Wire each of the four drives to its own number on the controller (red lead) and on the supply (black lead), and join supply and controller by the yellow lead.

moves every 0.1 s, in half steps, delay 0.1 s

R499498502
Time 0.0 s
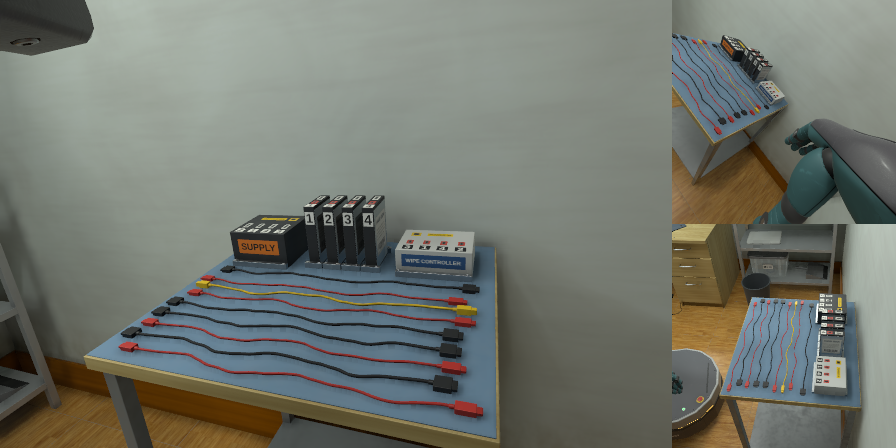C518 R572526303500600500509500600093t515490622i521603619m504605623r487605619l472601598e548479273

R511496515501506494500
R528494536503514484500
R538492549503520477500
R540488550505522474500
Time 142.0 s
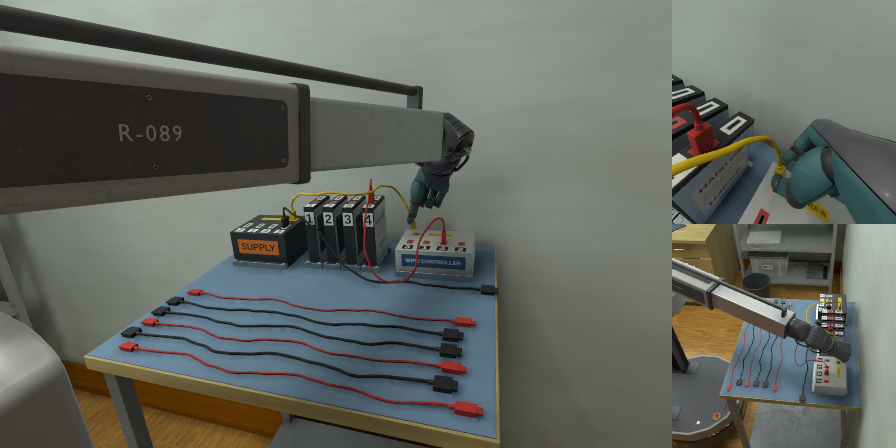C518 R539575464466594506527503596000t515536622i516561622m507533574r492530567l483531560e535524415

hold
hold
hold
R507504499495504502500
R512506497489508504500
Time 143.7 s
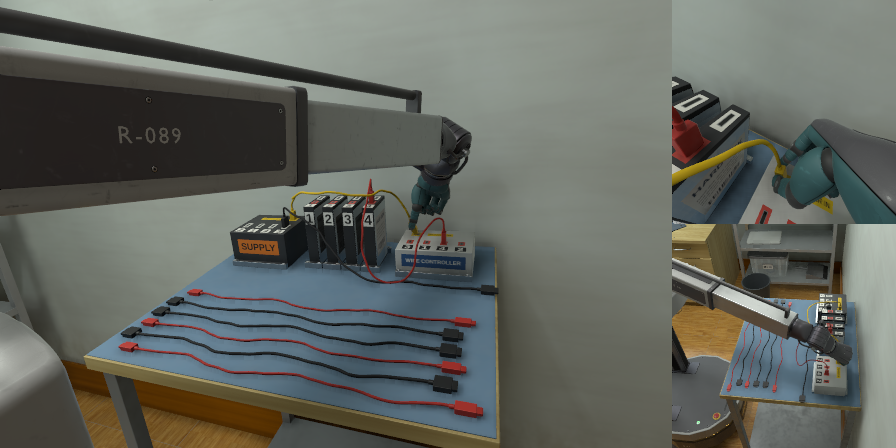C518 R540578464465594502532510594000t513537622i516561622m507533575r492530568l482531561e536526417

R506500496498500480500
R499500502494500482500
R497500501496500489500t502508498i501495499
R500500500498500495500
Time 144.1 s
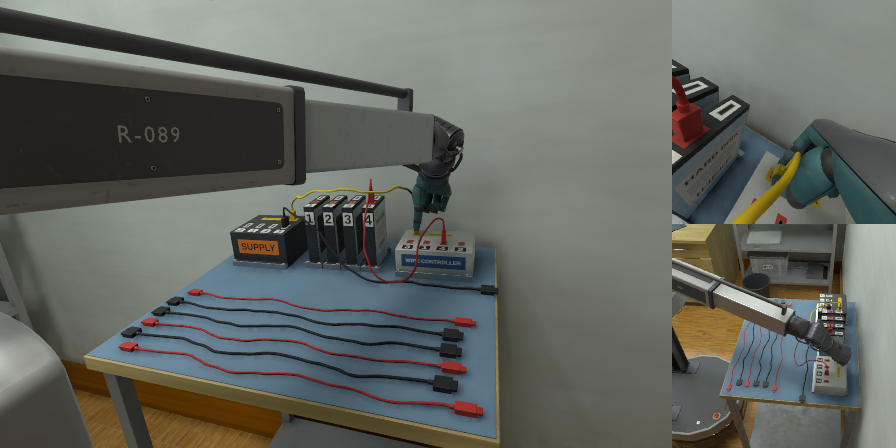C518 R542578463478598501533506594000t514536622i516561622m507533575r492530568l482531561e531525416

hold
hold
hold
hold
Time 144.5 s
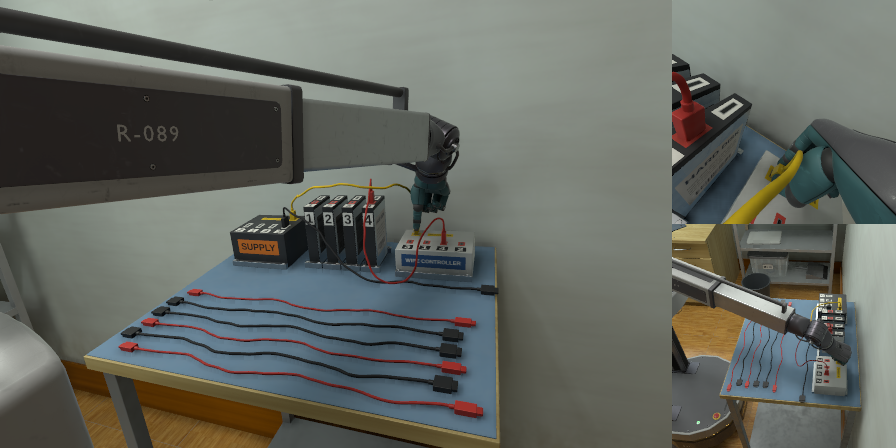C518 R542578463480598500533506594000t514537622i516561622m507533576r492530568l482531561e530524416

hold
hold
R499502502497500501500t502510497i501493498r499500500
R498502504495502502500t502515495i501487497r500500499l501500500
R499504502t503518493i502483495m500500498r500500497l501500499
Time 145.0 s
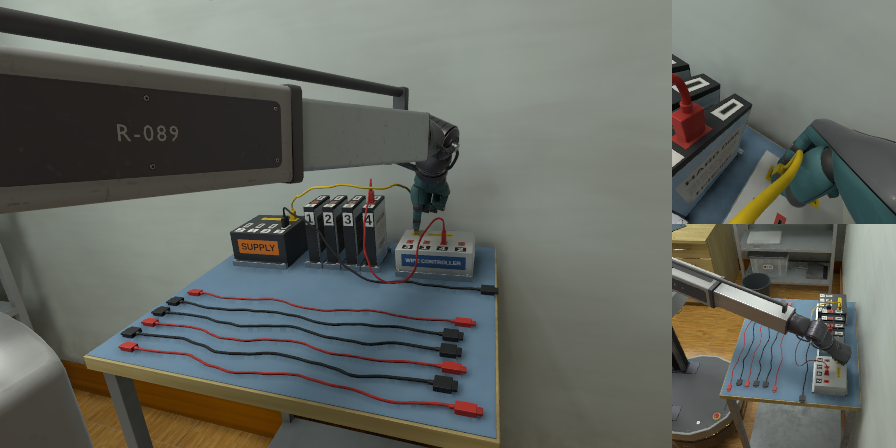C518 R542578463480598499534508594000t514538622i516561622m507533576r492530568l482531561e530524416

R499508502m500500496r500500496l501500498
R500514500500498500500t503519491i503482494r500500496l501500498
R500518500t504522490i504478493m500500497l501500498
R500522500t504525488i504475491m500500498
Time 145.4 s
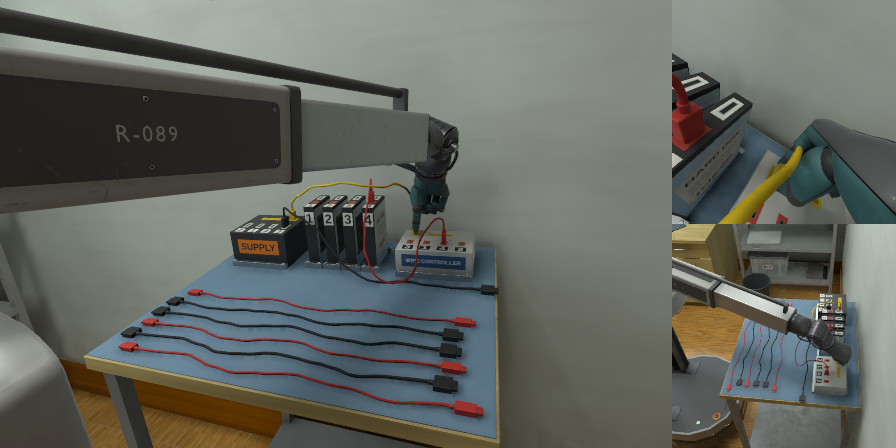C518 R541579463479598499534508594000t514538622i516560622m507533572r492530565l483530558e530525417

R500526500500500500500t504528486i504471488r499500498
R497528501500498500500t503532483i501469486
R499528502500498500500t504534480i504466483
R500524500m500500499
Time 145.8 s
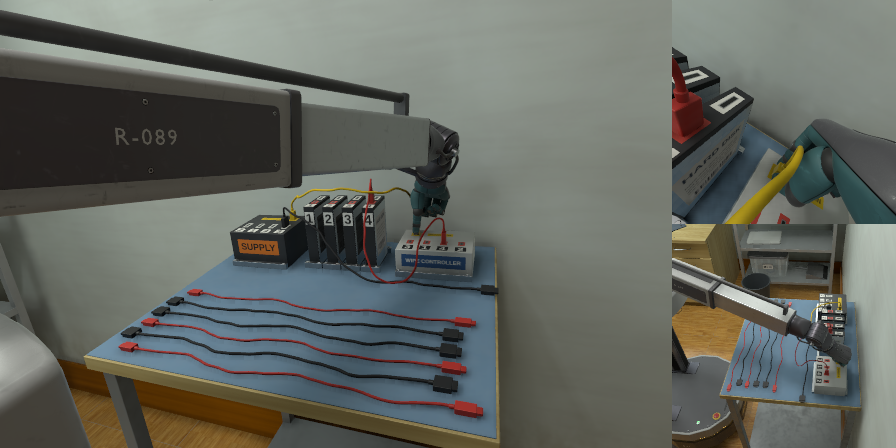C518 R542581463480598499533507594000t515538622i517560622m507533571r492529564l483530557e530527417

hold
hold
hold
R498520499t505533482i506468485
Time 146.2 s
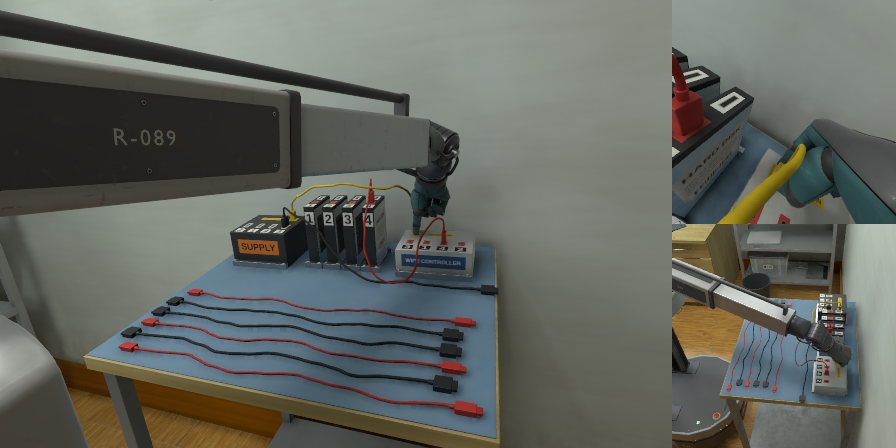C518 R542581463480598500533507594000t515538622i517559622m507533570r492529564l483530557e531527417

R498514499497500501500t502517493i502484495r500500499
R500508500t501500500i501500500r500500501l501500500
R500508500497500501500t500499500i501500500r499500500l500500501
R500506500i501500500r499500500l500500501
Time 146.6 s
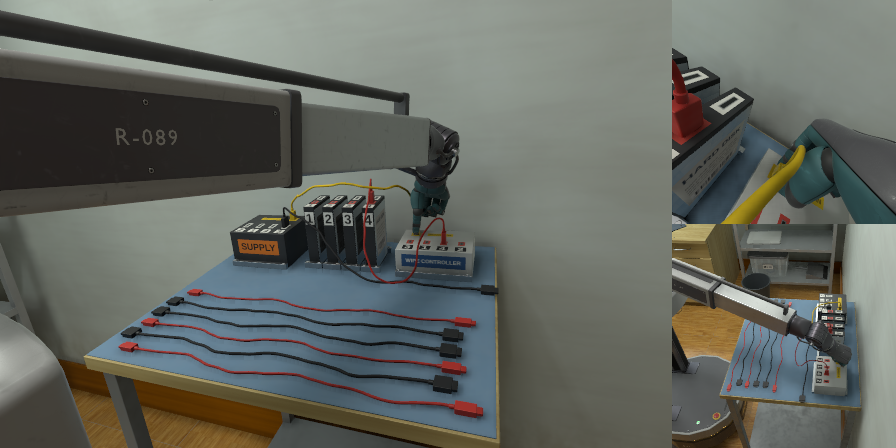C518 R542581463479598499533508594000t515536622i517561622m507533570r492529565l482530557e531527417

R500498500t500500499i499500500r500500499l501500500
R500492500498502499500t500499500i499500500l501500500
R498486499498502495500t500494499i499504500m500500502r500500501l501500501
R497482501499500487500t500492500i499507501m500500506r499501505l500501505
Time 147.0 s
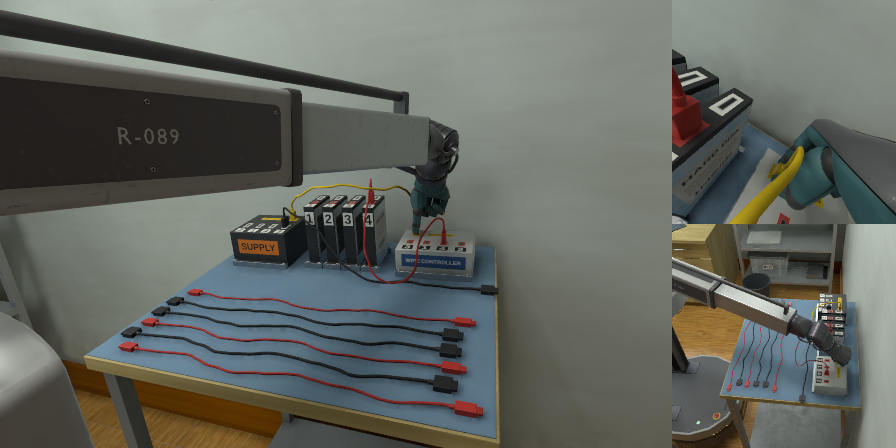C518 R542581463480598498534509593000t515535622i516563622m507533570r492529564l482530557e530526417

R495480502499498478500i499507501m500500509r499501506l500500505
R495482502497500472500t500497500i499503500m500501507l500501509
R495482502496500468500i500499500r500501503l500501505
R495484502496500468500i500497500m499501503r500501503l500502505
